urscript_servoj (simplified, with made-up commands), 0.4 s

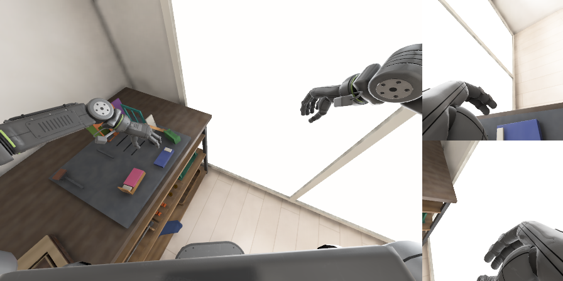R joints 134 84 -121 128 80 -67 37, 444 -305 330, 0 0 -100, 98 18 0, 17, tips 13 25 105, 18 54 105, 4 54 105, -11 54 102, -23 56 92. L joints 83 57 -102 90 122 -54 -69, 500 224 144, -1 0 -100, -6 100 0, 62, tips 13 -2 104, 20 -76 105, 5 -76 105, -8 -34 55, -18 -33 50. Torso joints 758. Base. Camera 128 -5 641, 61 -3 -79, -6 -100 0
right: servoj([2.3326, 1.4721, -2.1140, 2.2414, 1.3905, -1.1612, 0.6380])
right: rq_move(203)
right: set_thumb([0.013, 0.025, 0.105])
right: set_index([0.018, 0.054, 0.105])
right: set_middle([0.004, 0.054, 0.105])
right: set_ring([-0.011, 0.054, 0.102])
right: set_little([-0.023, 0.056, 0.092])
left: servoj([1.4542, 0.9947, -1.7739, 1.5715, 2.1314, -0.9484, -1.2016])
left: rq_move(58)
left: set_thumb([0.013, -0.002, 0.104])
left: set_index([0.020, -0.076, 0.105])
left: set_middle([0.005, -0.076, 0.105])
left: set_ring([-0.008, -0.034, 0.055])
left: set_little([-0.018, -0.033, 0.050])
set_torso([0.758])
set_base([0.000, 0.000, 0.0000])

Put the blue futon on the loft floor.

right: servoj([2.3335, 1.4724, -2.1132, 2.2411, 1.3925, -1.1622, 0.6370])
right: rq_move(202)
left: servoj([1.3523, 0.7561, -1.7615, 1.2591, 2.2163, -1.1437, -1.6247])
left: rq_move(60)
left: set_thumb([0.013, -0.003, 0.104])
left: set_little([-0.017, -0.033, 0.050])
set_base([0.000, 0.000, -0.0001])
